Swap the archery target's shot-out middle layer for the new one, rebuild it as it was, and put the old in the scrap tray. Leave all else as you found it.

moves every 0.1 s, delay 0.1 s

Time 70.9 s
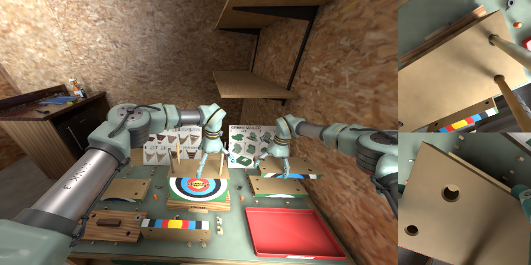C532 R592632375502600500600498498136t500418644i565534648m435534649e603554308 L512616364499600500600501497142t500603632i590448633m411449633e455544324

R499558498 L498524498t500487509i490506507m511506508
R499548497 L499514498t500487509i491505507m510506508
R499538498i460488502m540489502 L499507498t500499501i490506507m510506507
R499524498t500501501i487497503m512497503 L498503498t500503498i491506507m509505506
R498514498t500499500i501501500m499501500 Li490506505m510506504
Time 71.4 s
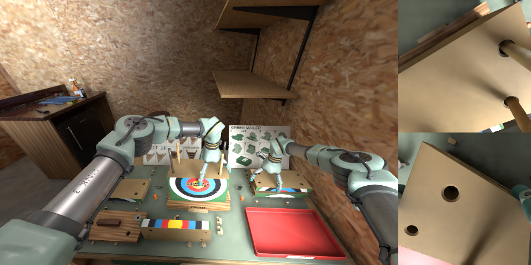C532 R592654375502600500600498498136t500418644i565534648m435534649e599567309 L512625364500600500600500497142t500592641i578455642m423456643e455549324

Rt500498500i501502500m498502500 Lt500502498i491505503m509505502
Rt500497500i502502500m498502500 Li496502501m511507501
R499499497t500496500i503502500m498502500 Lt500493504i492504503m507503503
Rt500491495i511509493m490509493 Lt500481508i477512506m520510505
Rt500493496i513511491m488511491 Lt500471510i461522505m535519504
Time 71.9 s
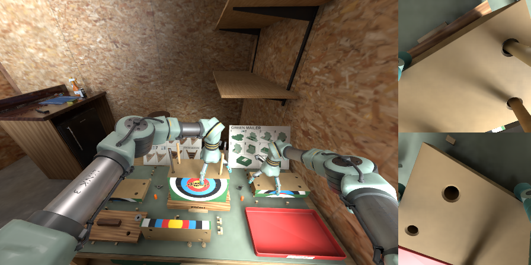C532 R592658375503600501600497498142t500414644i569536648m430536648e598570310 L512625365500600500600500497142t500595638i570461646m434463646e456549325

Rt500496498i510509493m490509493 L499500498t500470509i458523503m540522502
R498496498t500500501i503503498m497504498 L498501498i458520503m541520502
R496492498t500503501i498499501m501500501 L498501498500500499500i457517502m542517501
R495484498t500494495i505503496m495503496 L499501498i457516502m542516501
R494475498t500491492i508505493m492505493 L500500498t500478506
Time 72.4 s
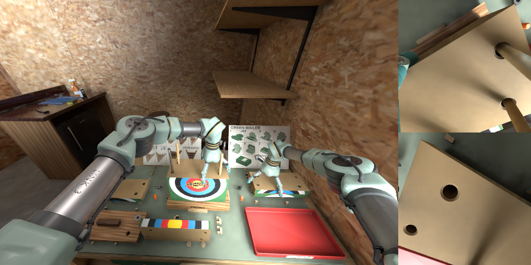C532 R591658375503600501600498498142t500408641i580546641m421546641e597570310 L512625365500600500600500497138t500585643i566467648m436468648e455549325

R493465497t500491493 L501495498
R492458497 L501487498i457516502m544516501
R491453496 L500473498
R491451495 L499459498t500482505i455515502m545515501
R490450494 L498447498
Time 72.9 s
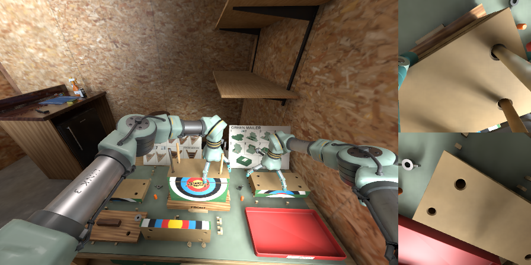C532 R589644375503600501600497498142t500399634i587550634m413551634e601559309 L514622364500600500600500497136t500582644i566466648m436467648e457547324

R490450494 L498441498t500484504m546514500
R491450494 L498437498i455514502m545513501
R491451495 L498437498
R491451495 L498437498
R490451495 L498440498t500486504i454513502m546512501
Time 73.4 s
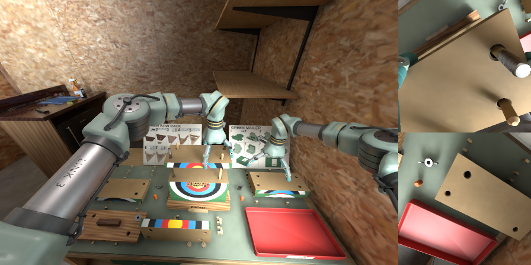C532 R586623373503600501600497498142t500399633i588550634m413551634e604546306 L514597364501600500600499496135t500581644i566466648m436467649e457532321

R489450495 L498449498
R487450494 L498460497t500488503i453513501m546511500
R481451493500500501500 L495475498
R474453491 L491486498t500489503m547511500
R464454489499501501500 L479495499t500490503i452513501
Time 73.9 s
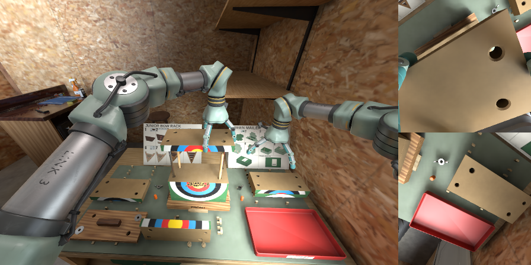C532 R581601372502600501600498498142t500399633i588551634m413551634e603533304 L514577365501600500600499497136t500581645i566465648m436466649e460521317

R455456488499501501500 L466498499500500501500
R447462489 L449499500t500491503i452512501m548511500
R441470490500500501500 L439499500t500492503i451512501m548510500
R437481492 L432499500
R434489495 L431500500t500493502m549510500
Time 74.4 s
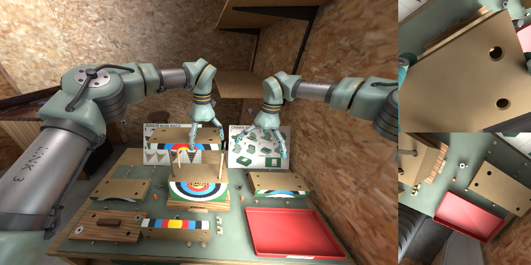C532 R559583367501600500600499497142t500399633i588551634m413551634e592521305 L496576365500600500600500497136t500581645i566465648m436466649e440518316

R432495497 L432500501
R431498498e450499519 L432499501t500494502i450511501m549509500
R431499498e447500517 L432498501
R432499498 L432499500t500495502
R431499498 L432500500m550508499
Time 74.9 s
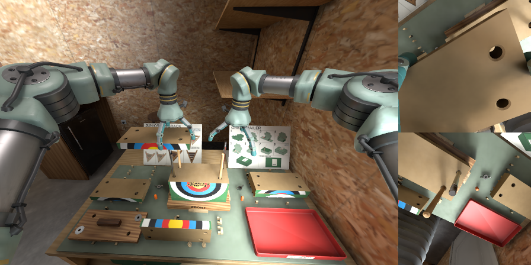C532 R533582366501600500600499497142t500399633i588551634m413551634e577520311 L469577366501600500600499497136t500581645i566465648m436466649e421518312

R431499498 L433500500t500496501i449510500
R431499498 L435504501
R433499498 L438511501t500497501i448510500
R439499498 L441520500
R448499498 L445527499
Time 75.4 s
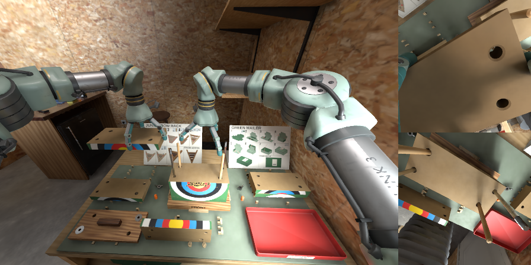C532 R500581366501600500600499497142t500399633i588551634m413551634e546522315 L437580367501600500600499497136t500582644i566465648m436466649e400521304

R462499498 L451530499
R475499498500500501500 L459528499
R489499498 L470521499m551509499
L481513499t500496501
L491506499
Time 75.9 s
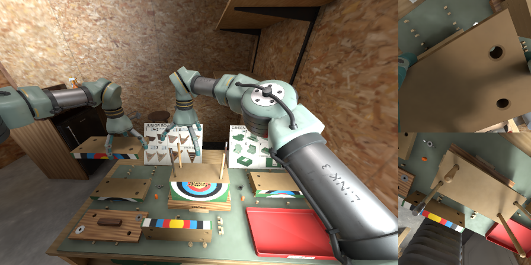C532 R486582366500600500600500497142t500399633i588551634m413551634e534525314 L419592367501600500600499497136t500582644i566465648m436466649e393528301

hold
hold
hold
hold
hold
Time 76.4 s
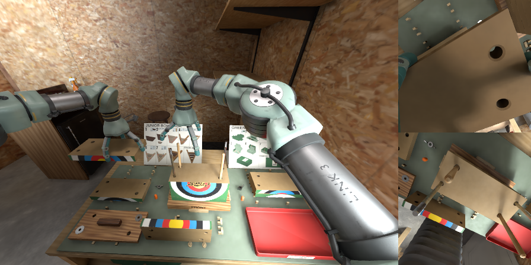C532 R485581366500600500600500497142t500399633i588551634m413551634e534525314 L416594367500600500600500497136t500582644i566465648m436466649e390529300

L502497498
R504499496 L504496498
hold
R504499496
L502497498500500501500
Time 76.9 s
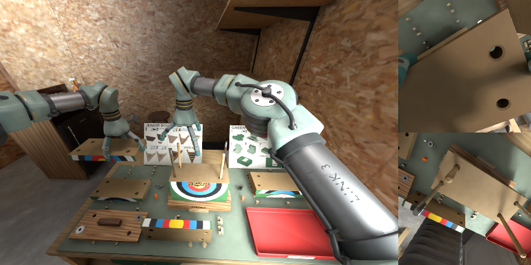C532 R486581366500600500600500497142t500399633i588551634m413551634e535525314 L416593367500600500600500497136t500582644i566465648m436466649e391529300

hold
hold
R502505497t500497498i503501498m497501498 L499504498
R502512497 L497511498
R502525497 L492525498501500501500
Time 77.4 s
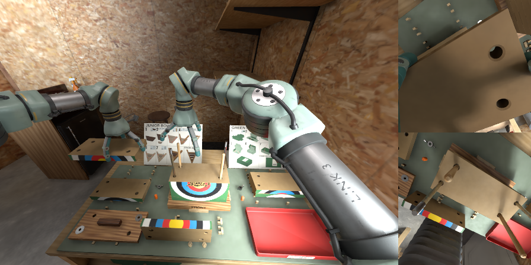C532 R486582366500600500600500497142t500398633i588551634m411551633e535525314 L416594367500600500600500497136t500582644i566465648m436466649e391529301

R502535498i501501499 L488537499
R502547497 L484550499501500501500
R502555498 L483558499501499501500
R502559497 L486563498
R502560498 L489565498
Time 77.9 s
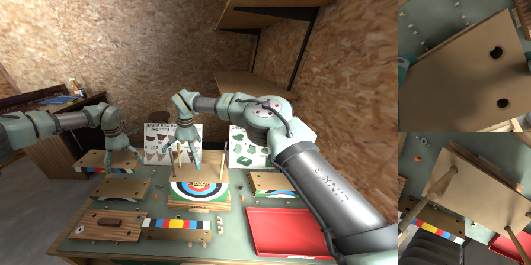C532 R486604366500600499600500497142t500396632i589551633m411551633e539537318 L409617367500600501600500497136t500582644i566465648m436466649e386542301

R502557497 L495565498501500501500
R502553497t500505504i496498503m504498503 L498565498
R501546497t500513510i489494509m511494509 L501562498
R501538498t500513510 L501557498501500501500
R501527498t500512508i490494507m509495506 L501546498
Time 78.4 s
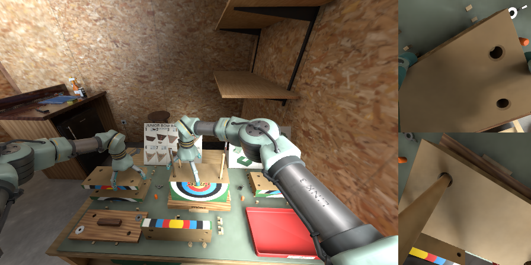C532 R486625366500600499600500497142t500404638i583548638m416548638e539549320 L407644367499600501600501497136t500582644i566465648m436466649e387556303

R502518498t500512507i488493507m512493507 L501535498501500500500t500497501i459513503m540511502
R503510497t500498498i489494505m511493505 L501522498t500499501i487503503m512503503
Ri491495503m509495504 L502512498t500501500i500499500m499499500
R504501498i492495501m508496502 Lt500502500i502498500m499498500
R503499498i499499501m512493501 Lt500503500i502498500m498498500
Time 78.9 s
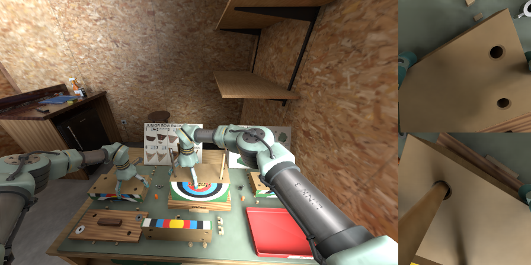C532 R486633366500600500600500497142t500407640i569539646m431540646e539555321 L408658367500600502600500497140t500583644i567465648m433466648e390566305

Rt500503502i497499501m503499501 L501498498t500504500i503498500m498498500
Rt500515507i482492505m513493504 Lt500509495i511492493m489491493
Rt500526510i464481505m527485505 Lt500506496i511491492m488490492
Rt500533510i456476501m541477502 L501498499t500503498i507493495m492492495
R503500498i457477501 L502495499i502497498
